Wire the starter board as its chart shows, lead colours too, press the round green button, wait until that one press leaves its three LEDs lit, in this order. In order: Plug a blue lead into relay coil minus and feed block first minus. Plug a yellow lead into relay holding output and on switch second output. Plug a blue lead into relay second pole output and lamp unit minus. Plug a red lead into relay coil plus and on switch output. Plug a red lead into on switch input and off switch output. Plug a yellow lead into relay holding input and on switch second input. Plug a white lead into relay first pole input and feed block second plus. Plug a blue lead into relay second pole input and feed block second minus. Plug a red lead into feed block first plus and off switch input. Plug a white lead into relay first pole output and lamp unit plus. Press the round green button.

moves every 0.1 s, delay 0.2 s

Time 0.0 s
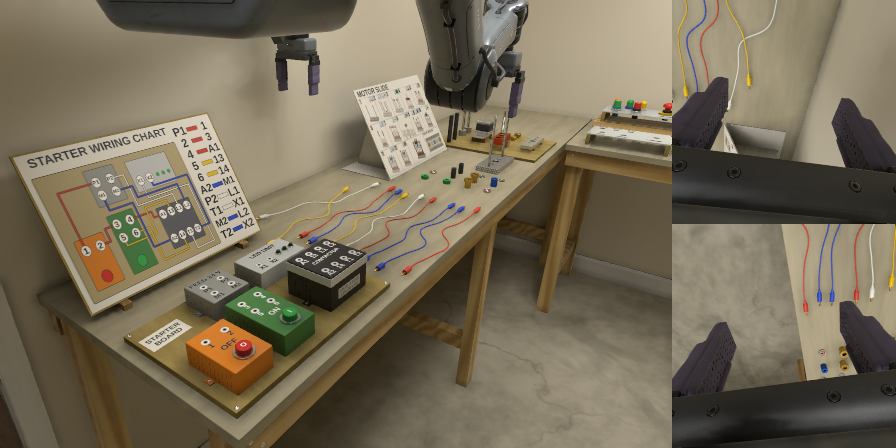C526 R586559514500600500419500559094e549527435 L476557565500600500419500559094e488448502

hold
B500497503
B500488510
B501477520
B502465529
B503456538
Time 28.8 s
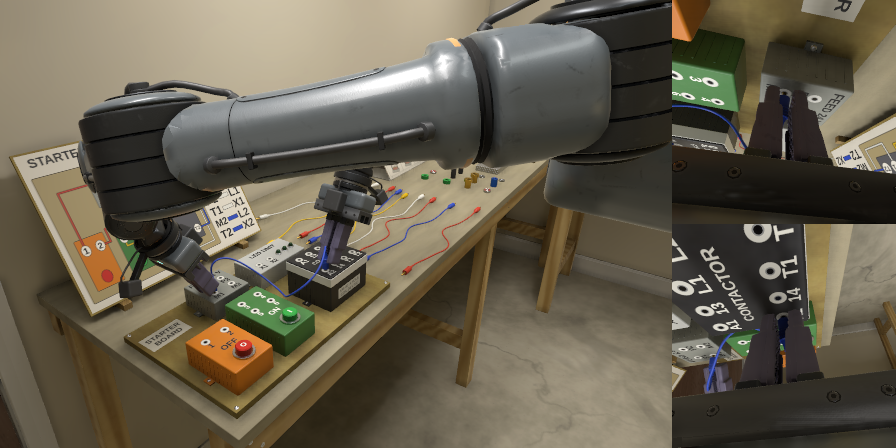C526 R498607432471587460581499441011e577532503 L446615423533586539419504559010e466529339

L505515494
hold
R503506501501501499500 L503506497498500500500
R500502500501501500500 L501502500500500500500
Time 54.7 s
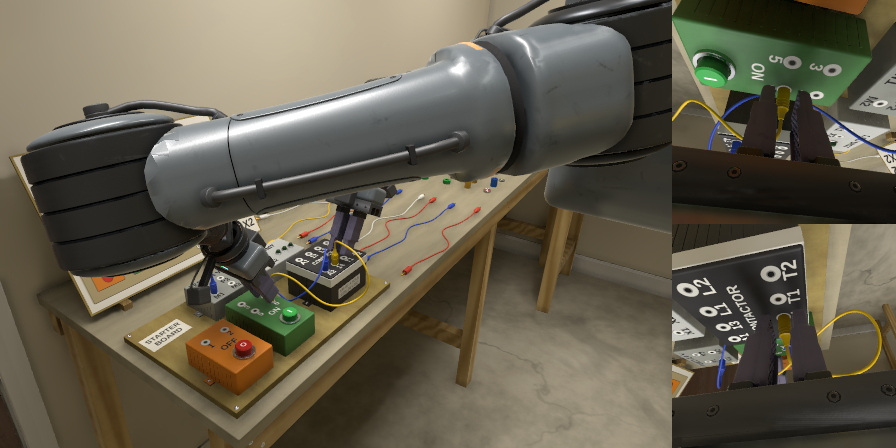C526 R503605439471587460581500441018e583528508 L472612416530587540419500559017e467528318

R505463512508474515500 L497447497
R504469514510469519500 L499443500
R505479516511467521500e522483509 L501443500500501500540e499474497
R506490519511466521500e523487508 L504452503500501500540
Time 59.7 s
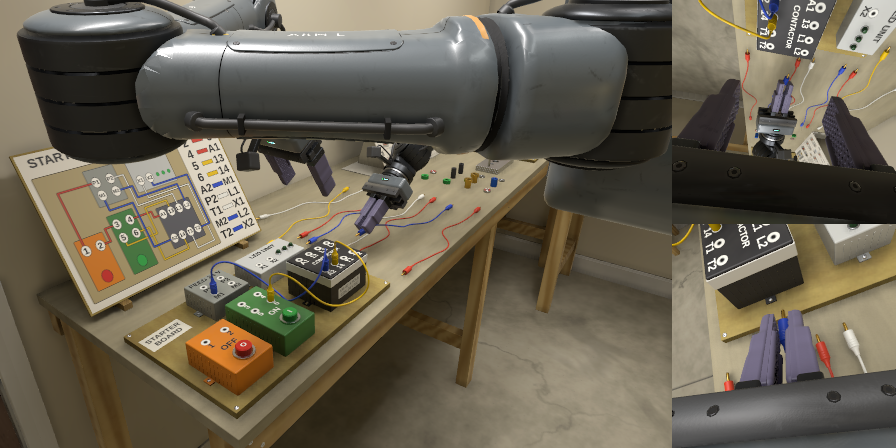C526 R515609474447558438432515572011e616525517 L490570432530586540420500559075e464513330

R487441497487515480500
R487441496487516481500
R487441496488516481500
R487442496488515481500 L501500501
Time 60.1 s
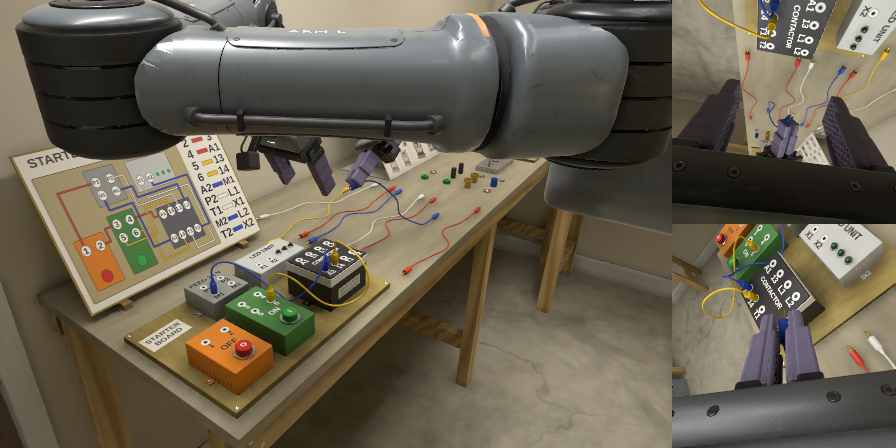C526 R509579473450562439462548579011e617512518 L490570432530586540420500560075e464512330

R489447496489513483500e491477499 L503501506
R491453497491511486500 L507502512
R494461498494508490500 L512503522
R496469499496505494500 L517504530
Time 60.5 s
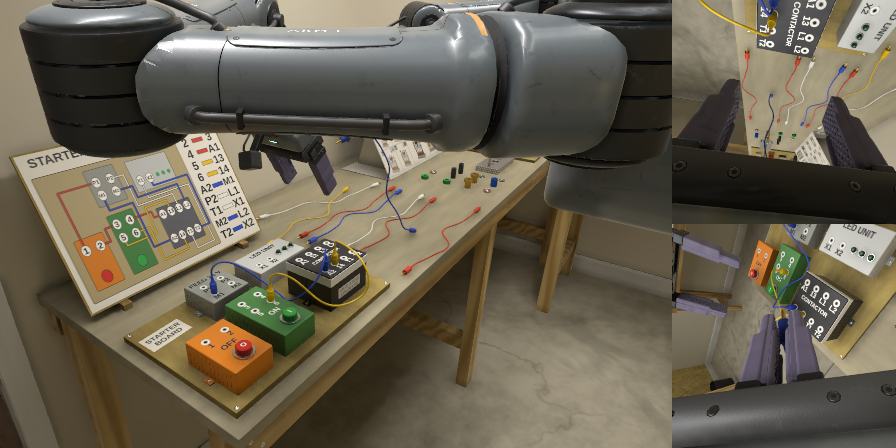C526 R504555471454564439493566575011e613503517 L492570434530586540420500560075e464512333

R498475500 L520505535
R499478500 L519507535500499501500
R500477499500500500500 L516511529
R500473499 L512515521e504504523
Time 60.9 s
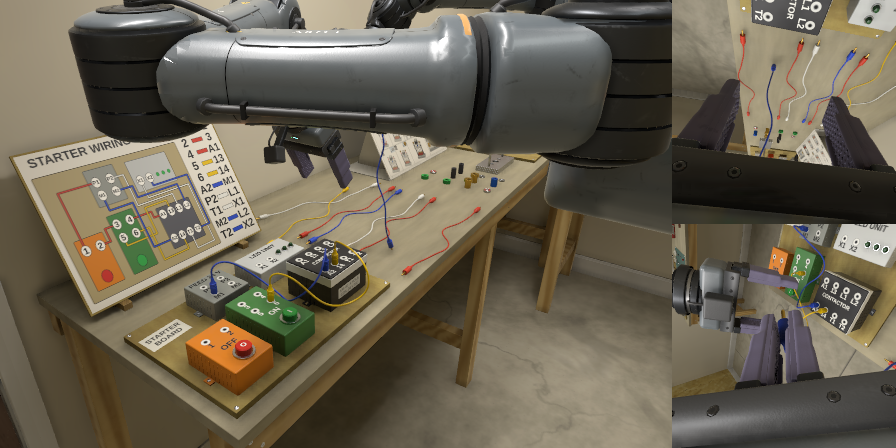C526 R503543471455565439500569572011e612499517 L500573449529587540419500559075e465514349

R500464500 L507520513
R499455500 L504524508
R499450500 L503525505
R500449499 L502523504
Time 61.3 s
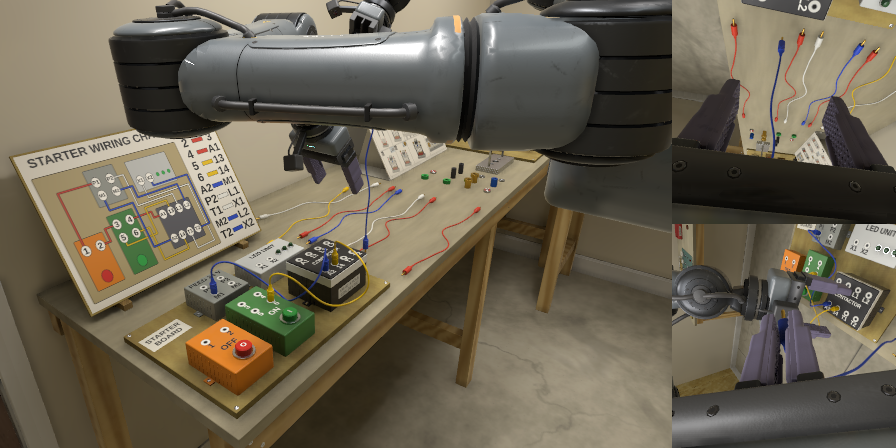C526 R503530471455565439500569573011e612494516 L503580455529587540419500559075e467516355

R500460500e498479493 L501517503
R500474500 L501511502
R500487500
L500501500
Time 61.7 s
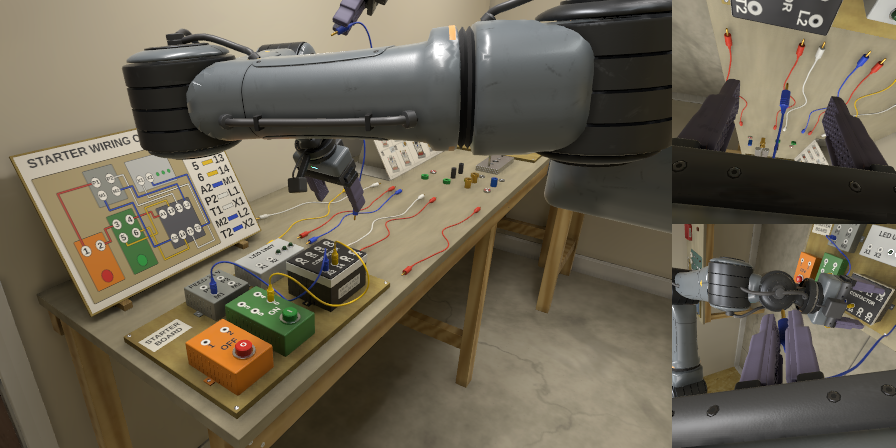C526 R503511470455565439500569573011e611485513 L504589457529587541419500559075e468521357

hold
hold
hold
hold
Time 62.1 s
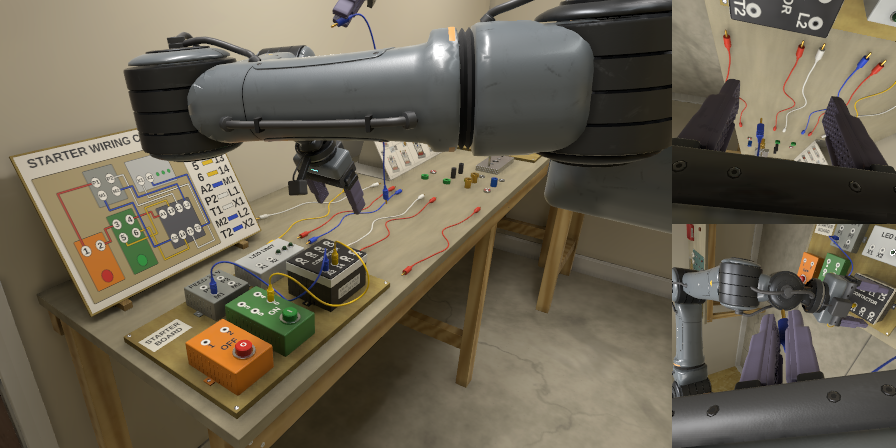C526 R503508470455565439500569572011e611483512 L504590457529587541419499559075e468522357

hold
hold
hold
hold
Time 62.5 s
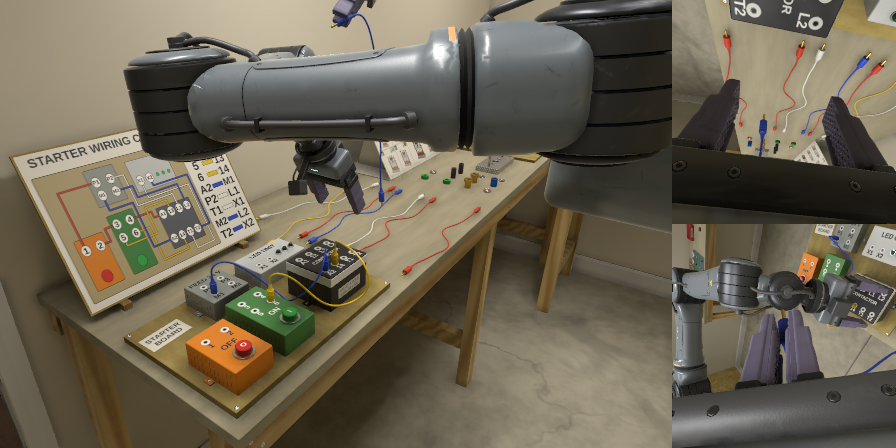C526 R503508470455565439500569572011e611483512 L504590457529587541419499559075e468522357

hold
hold
hold
hold
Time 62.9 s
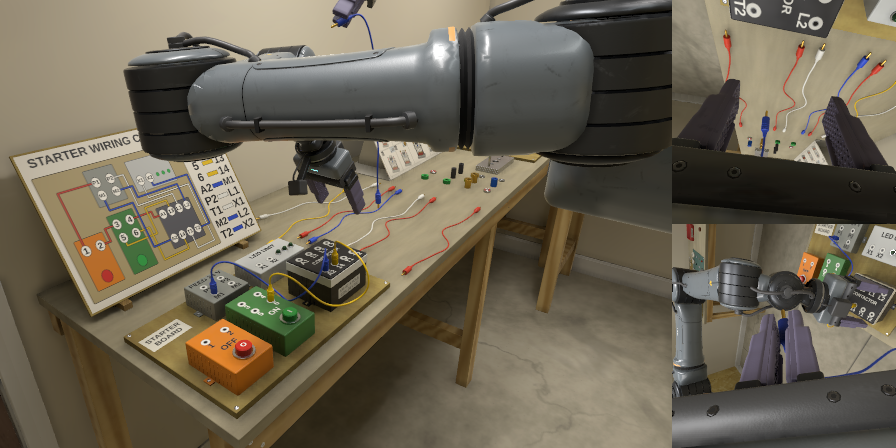C526 R503509470455565439500569572011e611483512 L504590457529587541419499559075e468522357

hold
hold
hold
hold
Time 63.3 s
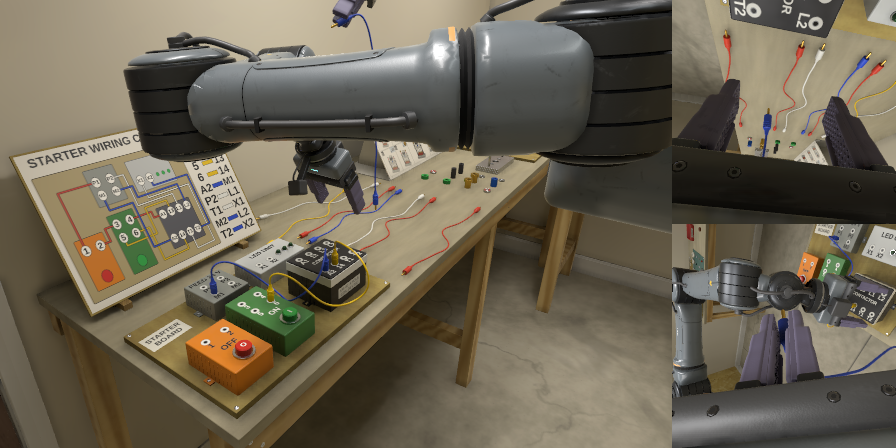C526 R503509470455565439500569572011e611483512 L504590457529587541419499559075e468522357

hold
hold
hold
hold
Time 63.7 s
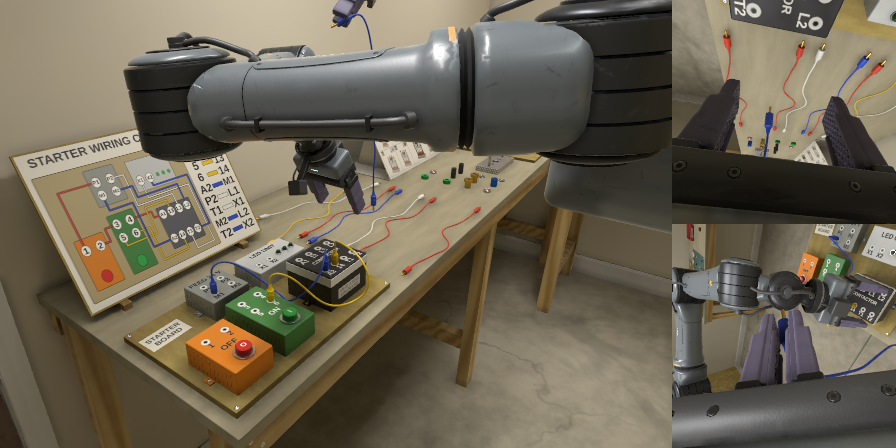C526 R503508470455565439500569572011e611483512 L504590457529587541419499559075e468522357

hold
hold
hold
hold
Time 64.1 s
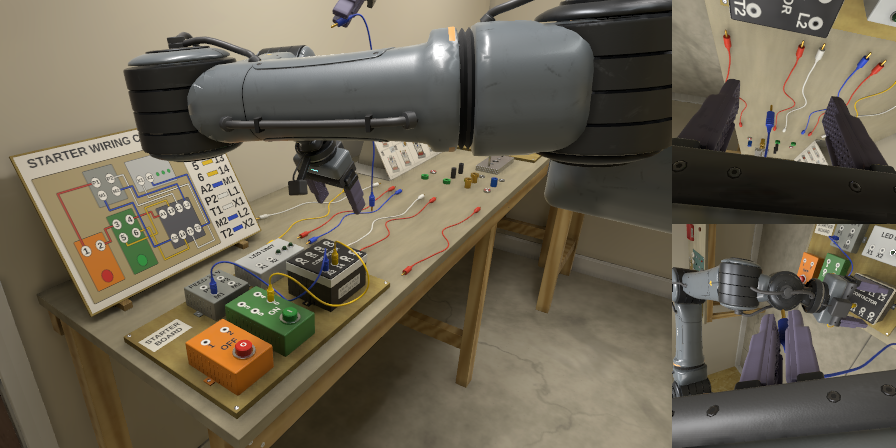C526 R503508470455565439500569572011e611483512 L504590457529587541419499559075e468522357

hold
hold
hold
hold
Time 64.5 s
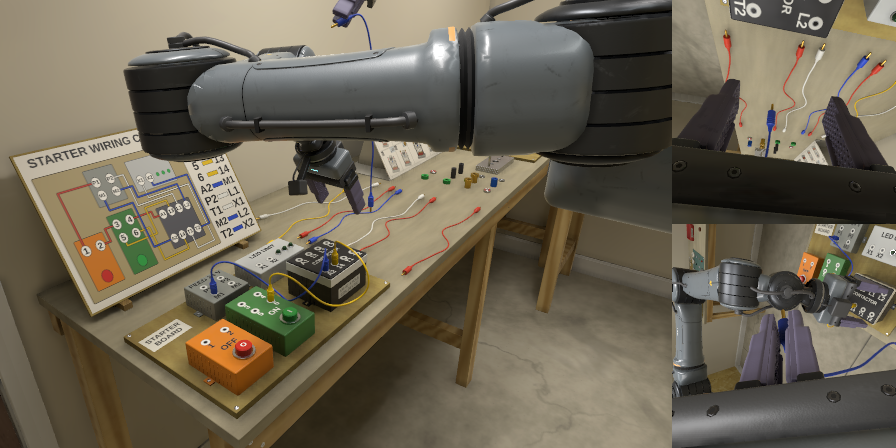C526 R503508470455565439500569572011e611483512 L504590457529587541419499559075e468522357

hold
hold
hold
hold
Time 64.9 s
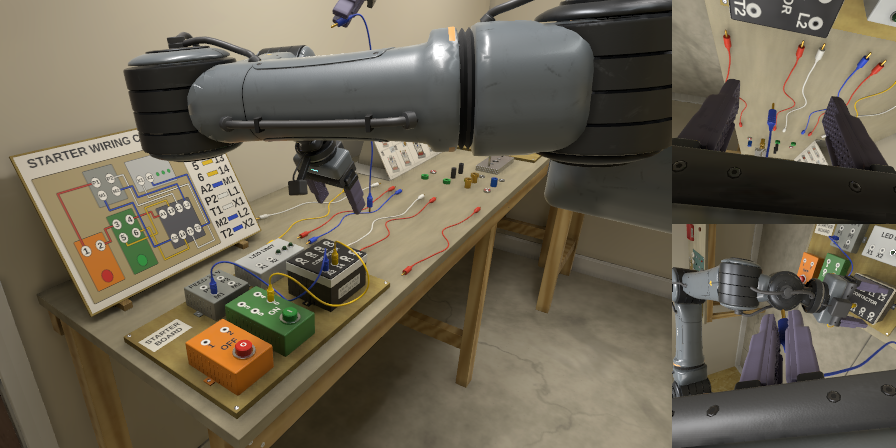C526 R503509470455565439500569572011e611483512 L504590457529587541419499559075e468522357

hold
hold
hold
hold
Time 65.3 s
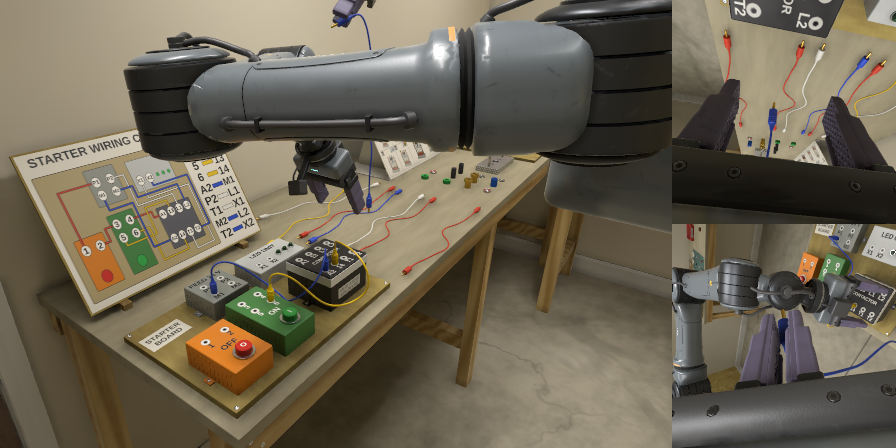C526 R503509470455565439500569572011e611483512 L504590457529587541419499559075e468522357

hold
hold
L504504506499500500460
L510509512499500500460
R500500500 L516514519499500500460
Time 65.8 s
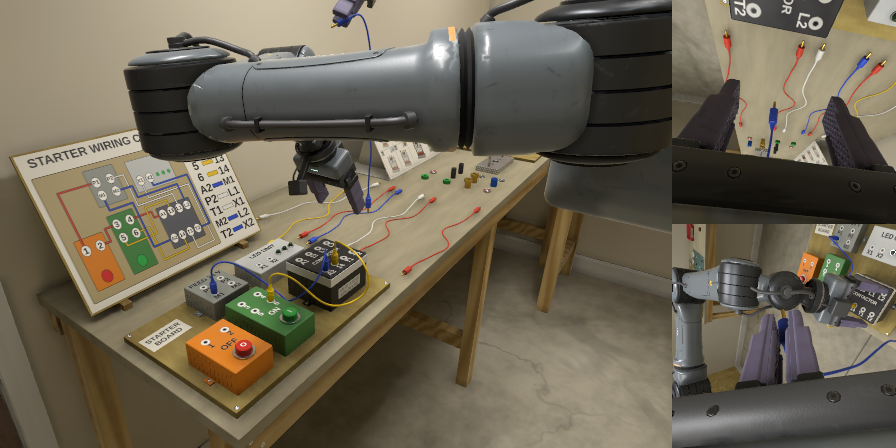C526 R503509470455565439500569572011e611483512 L504590458529587540419500559075e468522357

L519516524499500500500
L519512525499500500465
L517507523e512499525
L513503517500500500500e509498518
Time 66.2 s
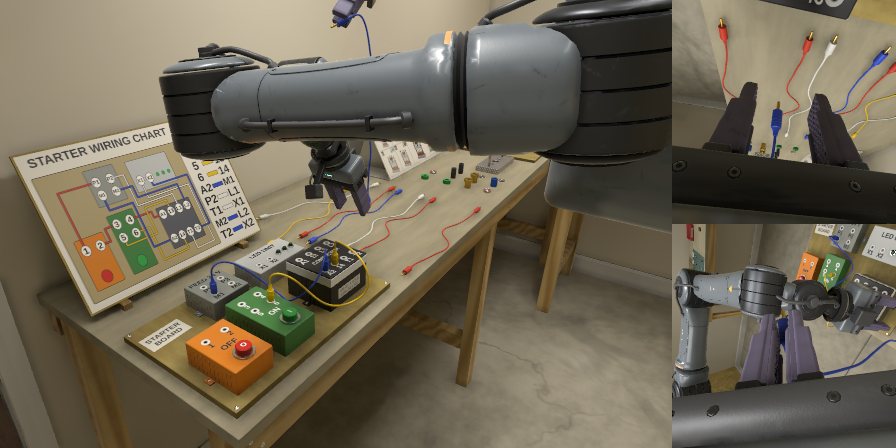C526 R503509470455565439500569573011e611483512 L512596468529588538419501559035e473525371

L509500512
L505499508
L502500504500500500474
L501500501
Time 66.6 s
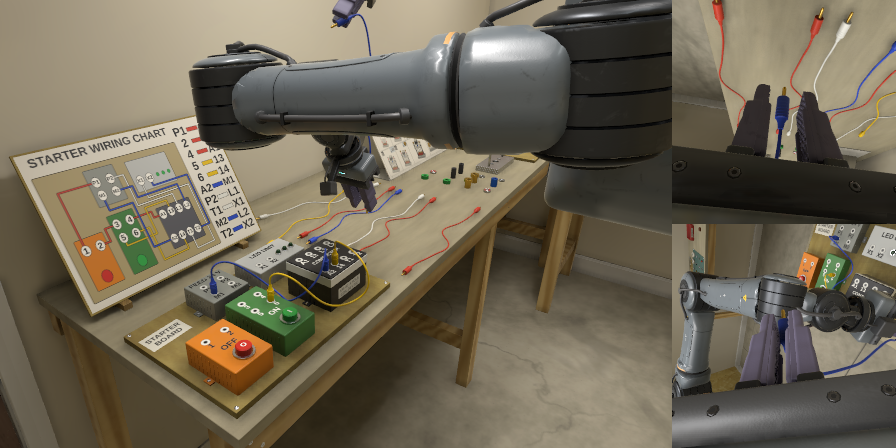C526 R503508470455565439500569572011e610484512 L517597474529588538419501559026e476525377

hold
hold
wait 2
R500505502498504496500 L499493498
R499511504496510491500 L497484496
